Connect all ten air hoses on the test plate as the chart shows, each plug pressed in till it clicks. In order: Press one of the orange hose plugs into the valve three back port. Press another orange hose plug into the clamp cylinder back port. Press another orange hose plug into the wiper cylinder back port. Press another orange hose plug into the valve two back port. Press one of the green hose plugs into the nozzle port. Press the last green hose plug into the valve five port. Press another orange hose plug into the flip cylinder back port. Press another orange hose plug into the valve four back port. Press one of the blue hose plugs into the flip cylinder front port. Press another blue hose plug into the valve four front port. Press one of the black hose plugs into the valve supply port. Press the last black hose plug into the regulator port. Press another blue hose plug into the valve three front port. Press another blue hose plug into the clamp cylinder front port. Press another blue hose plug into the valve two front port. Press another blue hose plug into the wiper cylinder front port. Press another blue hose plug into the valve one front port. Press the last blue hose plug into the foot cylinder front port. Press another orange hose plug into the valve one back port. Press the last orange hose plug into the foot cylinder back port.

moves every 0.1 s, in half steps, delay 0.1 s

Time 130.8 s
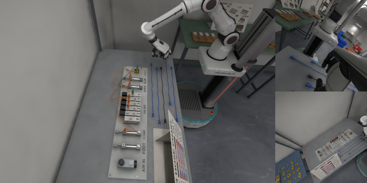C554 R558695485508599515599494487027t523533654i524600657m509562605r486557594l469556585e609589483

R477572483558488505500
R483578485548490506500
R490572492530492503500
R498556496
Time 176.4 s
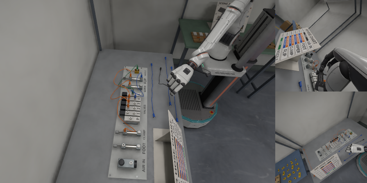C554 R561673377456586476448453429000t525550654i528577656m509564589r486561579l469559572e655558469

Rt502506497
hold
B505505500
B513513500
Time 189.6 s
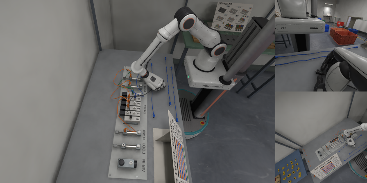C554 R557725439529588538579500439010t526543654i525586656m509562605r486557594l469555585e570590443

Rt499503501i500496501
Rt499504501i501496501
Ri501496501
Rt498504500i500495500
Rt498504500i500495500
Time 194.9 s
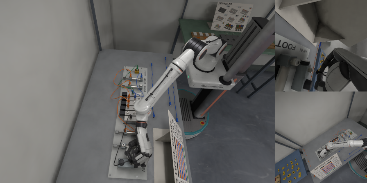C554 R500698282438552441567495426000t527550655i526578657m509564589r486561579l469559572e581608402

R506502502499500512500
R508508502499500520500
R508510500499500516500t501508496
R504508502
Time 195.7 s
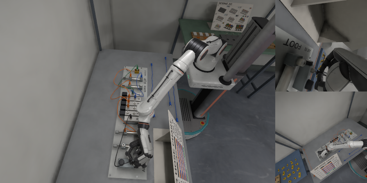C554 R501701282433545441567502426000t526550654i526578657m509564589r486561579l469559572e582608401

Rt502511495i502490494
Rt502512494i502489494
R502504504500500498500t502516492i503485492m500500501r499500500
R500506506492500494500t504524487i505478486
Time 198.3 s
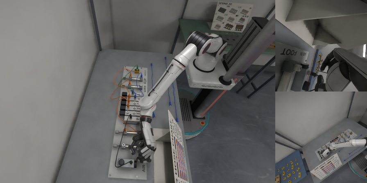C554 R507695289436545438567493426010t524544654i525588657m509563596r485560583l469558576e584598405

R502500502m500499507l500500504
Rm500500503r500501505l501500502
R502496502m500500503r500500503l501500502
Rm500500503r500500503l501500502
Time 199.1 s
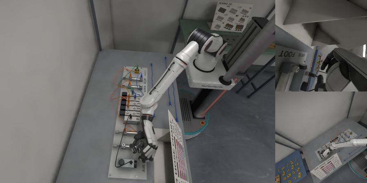C554 R507694289436546438567493426009t524545654i525589657m509562605r486557594l470555585e584598405

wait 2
R504464502500500502500t500494500i499505499
R504426502498500502500t499488500i498511499
R508394504494500504500
R512380507492502504500t500493500i499506500
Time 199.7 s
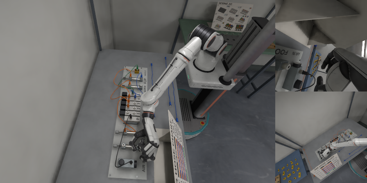C554 R508681290436543437567492426023t523536654i524598656m509562605r486557594l470555585e588590408

R520374509492504502500
R529374513490506497500
R543378520486510491500
R555384527483514483500
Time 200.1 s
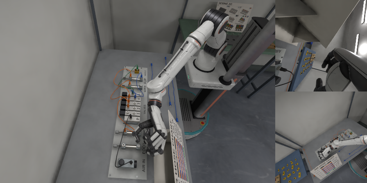C554 R514654293433539437563485424027t524533654i523599656m509562605r486557594l470555585e598574417

R567402531479518471500
R574420536478522461500
R574450536478526455500
R566474533478526453500
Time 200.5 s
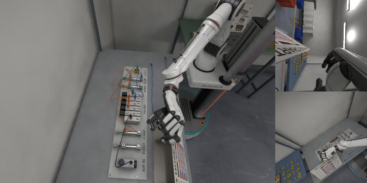C554 R529637300435547440542457420027t524533654i523599656m509562605r486557594l470555585e614561427

R553494527482524457500
R539502520486520463500
R523504511491510478500
hold
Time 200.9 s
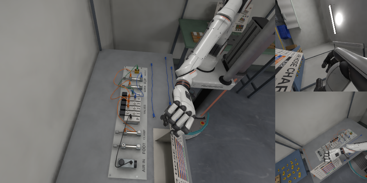C554 R538637304441557443517440422027t524533654i523599656m509562605r486557594l470555585e620557432

hold
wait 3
R500498504
hold
hold
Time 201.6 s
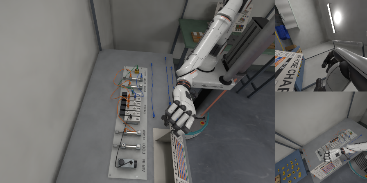C554 R538637304441558443517440422027t524533654i523599656m509562605r486557594l470555585e620557432

hold
B498497500
B494487500
B488473500
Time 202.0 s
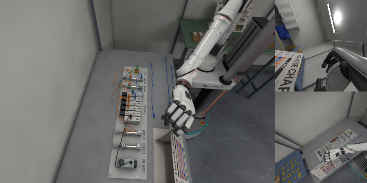C554 R539638306442558443517440422027t524533654i523599656m509562605r486557594l470555585e622557434

B482461500
B477452500
B476449500
B477451500
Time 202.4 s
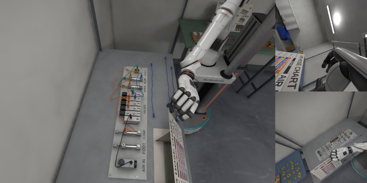C554 R549637326441557443517440422027t524533654i523599656m509562605r486557594l470555585e632557453

B479457500
B483465500
B490478500
hold
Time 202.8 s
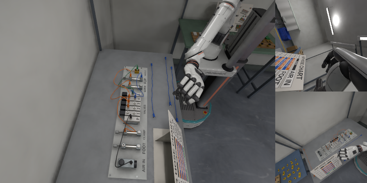C554 R557637340441557443518440422027t524533654i523599656m509562605r486557594l470555585e638557466

hold
hold
hold
hold
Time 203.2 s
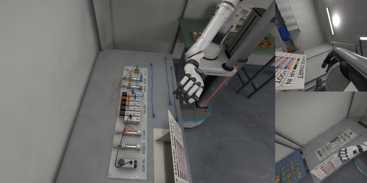C554 R557637340441558443518440422027t524533654i523599656m509562605r486557594l470555585e639557468

hold
hold
R504500504498502498500
R517504511493508484500
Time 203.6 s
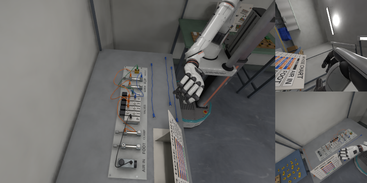C554 R557637341442558443517440422027t524533654i523599656m509562605r486557594l470555585e640557468

R531512518488516467500
R539520522484524455500
R541530522484528451500
R541538522485528449500
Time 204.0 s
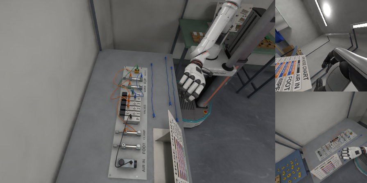C554 R565643345452568444484431430027t524533654i523599656m509562605r486557594l470555585e644555470

R537544522485528449500
R535550520487530449500
R535556520487532449500
R531562518488532451500
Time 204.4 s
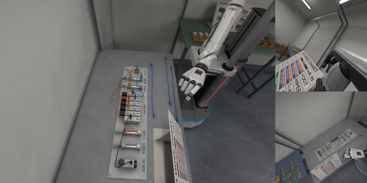C554 R574654349469577444443438446027t524533654i523599656m509562605r486557594l470555585e647555469

R529570517488532451500
R527578515490534451500
R525586515492536454500
R525596515494538454500
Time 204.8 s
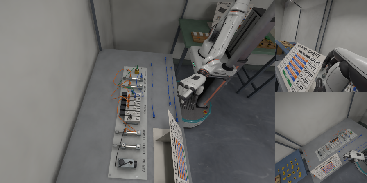C554 R581671352484580443413461470027t524533654i523599656m509562605r486557594l470555585e647557463

R523608513496540456500
R517616511498538462500
R514622509502534466500
R510612508503528474500
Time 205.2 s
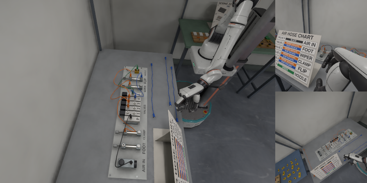C554 R585697354493582444401490498027t524533654i523599656m509562605r486557594l470555585e644565448

R506596506503522482500
R504574504503512490500
R502554504
R500526504
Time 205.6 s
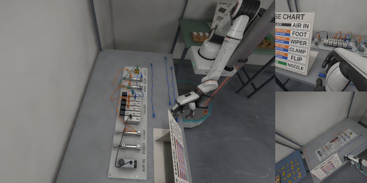C554 R586715354495583445400499508027t524533654i523599656m509562605r486557594l470555585e641574437

hold
R500498502
hold
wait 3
R500500500
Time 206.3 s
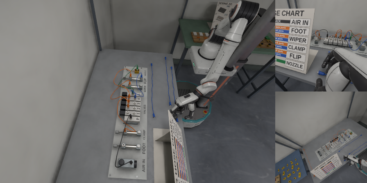C554 R586716355495584445400499508027t524533654i523599656m509562605r486557594l470555585e640575437

hold
hold
hold
R484508505t501507500i501495500
R472520507
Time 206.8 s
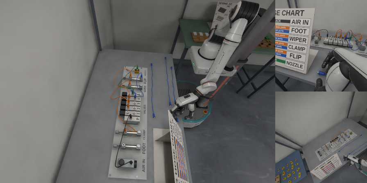C554 R585716354495584445400499508026t524533654i524599656m509562605r486557594l470555585e639575436

R474526505
R486524505i500496500
R496520504i500496500
R500516502t500501500i500496500
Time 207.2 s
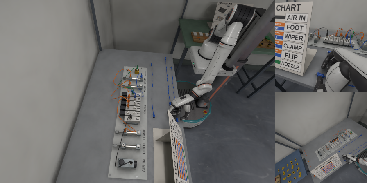C554 R581722355495584446400499508016t525540654i524593656m509562605r486557594l470555585e636579433

R500512502t500502500i501496500
R500508502t500503500i501496500
R500504502t500503500i501496500
Rt500503500i500496500
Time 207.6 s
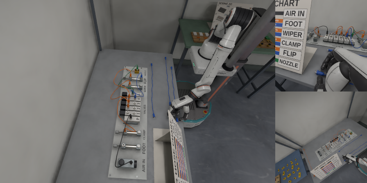C554 R580724355495584445400499508012t525542654i525589656m509562605r486557594l470555585e635581432

Rt499503500i500496500
Rt499503500i500496500
Rt499503500i500496500
Rt499504500i500495500
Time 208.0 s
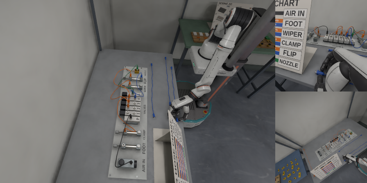C554 R581724355495584445400499508006t525546654i526584656m509562605r486557594l470555585e635581432

Ri500495500
Rt499504500i500495500
Rt499500501i500498500
Rt500504498i501496497m499499498r500500498l500501499
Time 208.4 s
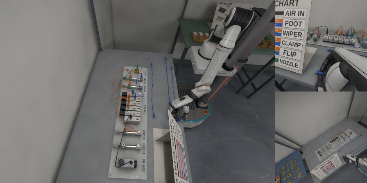C554 R581724355495584445400499508001t525549654i526580657m509562605r486557594l470555585e635581432

R502494502t501509496i502491495m500499495r500500496l501500496
R502466502t502514493i503487492r500500496l501501496
R500430502500500502500t501509496i501492496m500500495r500500496l501501496
R498398502500494508500t501508497i501493497m500500495r500500496l501501496
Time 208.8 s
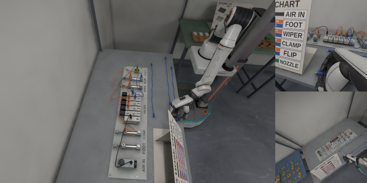C554 R581720355495584445400499508000t525550654i527578655m509561601r486557590l470556581e637576436

R500380500501488514500t501507498i501494498r500500496
R498370500503484520500t501508497i501493497m500500496r500501496l501501497
R500368500505480524500t501510496i501491496m500500496r500501496l500501497
R498368500506476530500t502512495i502490495m500500496r500501496l500501497
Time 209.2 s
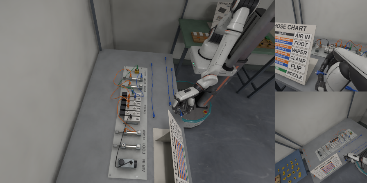C554 R580694356489583446401487499000t524550654i526578656m509562595r486557586l470557577e644563452

R496368500510472535500t502513494i502489494m500500496r500501496l500501497
R492374502518472541500t502514493i502487493m500501497l500501497
R488384503524472545500r499502498
R482408505530474544500t502515493i503486493m500502498r499502498l500501499
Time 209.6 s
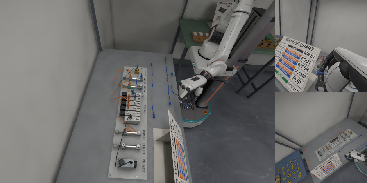C554 R578666356476585452411461476000t524550654i526577656m509562590r486558581l469559573e651555468

R472432507534476544500
R457460512540480542500r500502499
R443484517542486540500
R423506524546490538500
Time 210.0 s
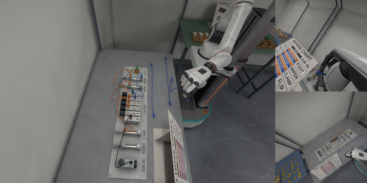C554 R569654359455584472432447449000t525550654i528577657m509564589r486560580l469559572e651554471

R406524529548492532500
R396536533547496528500
R392546535547498526500
R392554537545500522500
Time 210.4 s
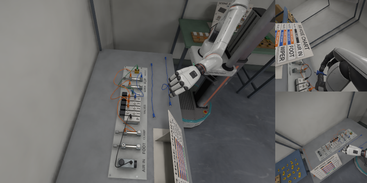C554 R547659367436577500447456427000t525550654i528577657m509564589r486561580l469559572e642558462

R394556535539500518500
R398562535537500516500t503516493
R400570535537500514500
R406576531533500512500
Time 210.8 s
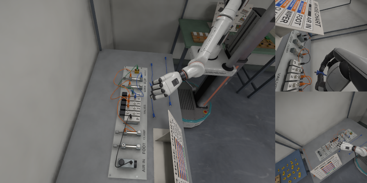C554 R523672375428565523451475416000t525550655i528577657m509564589r486561580l469559572e629568451

R414580528532500510500
R433582523526498507500
R451580518520498505500
R475566511510498503500
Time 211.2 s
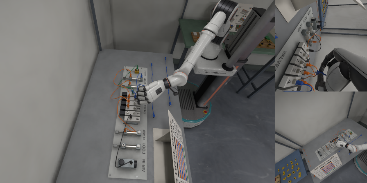C554 R506690382425554537452493412000t525551655i528577657m509564589r486561580l469559572e616583443

R494552506502498502500
R504528500
R504508500t503514493i500488494
Rt504515492i501487493
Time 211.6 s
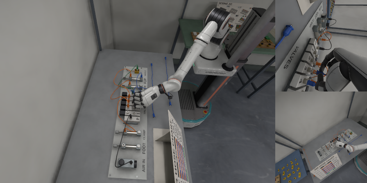C554 R503699382424552538453496412000t525551655i528577657m509564589r486561580l469559572e613587440

Rt503511494i500491495r499501499
Rt502507496i501495497l500500499
hold
hold
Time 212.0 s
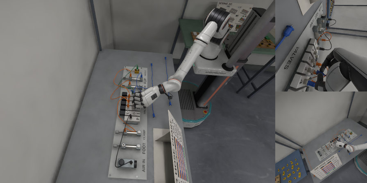C554 R503699382424552538453495412000t526550654i526578657m509564589r485561579l468560572e613587441

R504496500l501500500
hold
hold
hold
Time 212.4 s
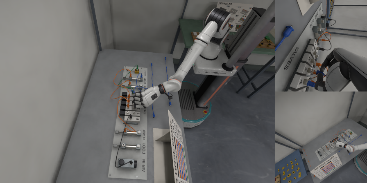C554 R504699382424552538453495412000t527551654i526578657m509564589r485562579l469560572e614587440

R502508502508500500500
R504516502516500501500
R504516502t500508497i501493497
R502510502t500507497
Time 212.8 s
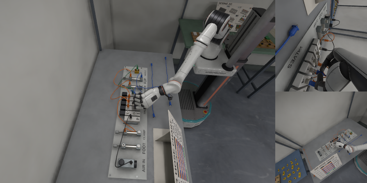C554 R504702382424549542453502412000t527551654i526578657m509564589r485562579l469560572e613590439

R502508502500500500500
R502508502
Rt501508496i501492496
R502506504t502510495i502491495
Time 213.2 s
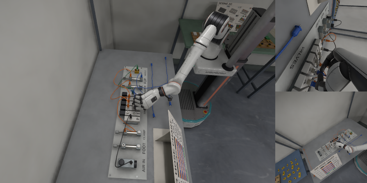C554 R504703382424549542453502412000t525551654i526578657m509564589r485562579l469560572e613591438

Rt502511495i502489495
Rt502513494i502488494
R504504504498500500500t503517492i503484491l501500501
R508506506492500504500t504524487i505478486m500500501r500500501
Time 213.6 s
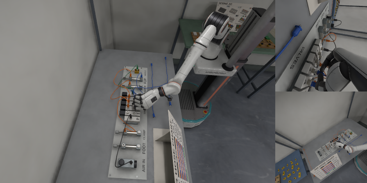C554 R504703382423549541453501412000t525551654i526578657m509564589r485562579l469560572e613591438

R510510506488500507500i505477486
R510516504t504525486i505476485
R508520504498500500500t505525486r500500499
R506524504m500500499
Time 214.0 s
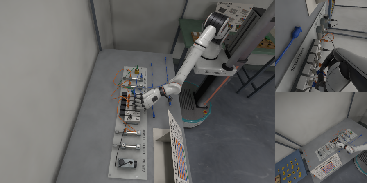C554 R504704382421549538453494412000t523552654i526579658m509564590r485561580l469560572e612591438

R506526504
R506524504
Rt505524487i506475483
hold
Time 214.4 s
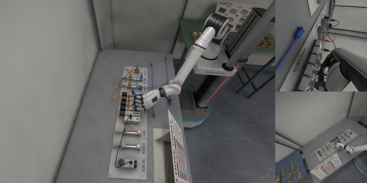C554 R504705382421549538453494412000t522552654i526579658m509564589r485561580l469560572e612592437

hold
R504502504t504519490i504480488
R506492504t501506497i501493496
R506488504t500499500i500501500
R510486501t499498500
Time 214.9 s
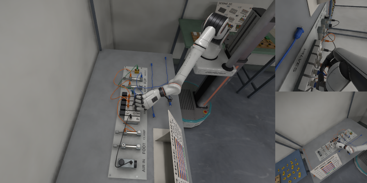C554 R505705382422549538453495412000t523552655i526579658m509564589r485561580l469560572e613591438

R518478497t500497500i500502500
R526472491t500497500i500502500
R537462486t500494500i499507499m500499503r500499502l500499502
R539456484t501495500i499508499m500499508r500500505l500500504
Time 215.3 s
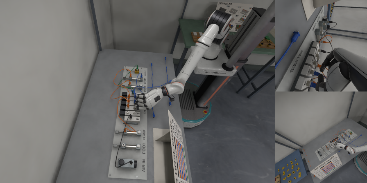C554 R510699380422549538454494412004t523548654i526583658m509564589r486561580l469559573e617587438

R525470489t501497500i499506499m500497511r500497508l500498505
Rm500498510r500499504l501497508
R500500502m499500508r500496506
Rm500500503r500497505l501500504
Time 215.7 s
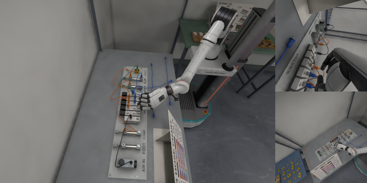C554 R513696378422549538453495412009t524545654i525589657m509561602r486559587l469556581e619584439

Rm500501503l501500502
Rt501500500i500499499m500501502r500500503l501500502
R500480500498498502500t500494500i499505499r500501502
R496448500494496506500t500489501i499510499r500501502l501499502
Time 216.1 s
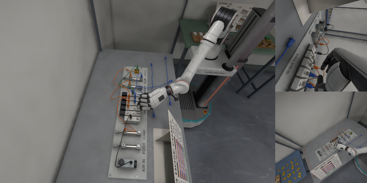C554 R513694378421549538454494412011t524544654i525590656m509562605r486556593l470556584e619584439

R488432499487490511500t499489501i499510500m500500501
R484444501483480515500
R488458501477472517500t500498499
R502464506473466513500
